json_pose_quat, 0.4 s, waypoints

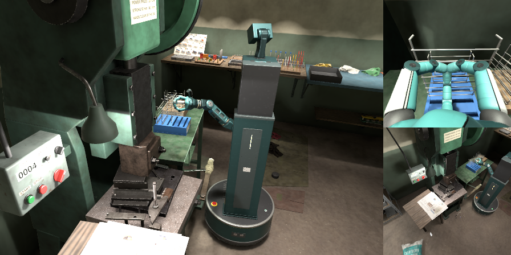R 35 533 1007, 7 99 -10, 86 -11 -50, 1, tips 0 -8 136, 7 4 137, -9 5 137. Base. Camera -1667 165 1754, 87 12 -47, 15 -99 3
{"arm": {"position": [0.035, 0.533, 1.007], "rotation": [0.571, -0.654, -0.347, -0.356], "gripper": 0.001, "thumb": [0.000, -0.008, 0.136], "index": [0.007, 0.004, 0.137], "middle": [-0.009, 0.005, 0.137]}, "base": [0.000, 0.000, 0.000]}

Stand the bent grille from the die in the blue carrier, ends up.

{"arm": {"position": [0.037, 0.561, 0.998], "rotation": [0.570, -0.652, -0.345, -0.362], "gripper": 0.000, "thumb": [0.000, -0.005, 0.134], "index": [0.003, 0.001, 0.133], "middle": [-0.003, 0.002, 0.133]}}
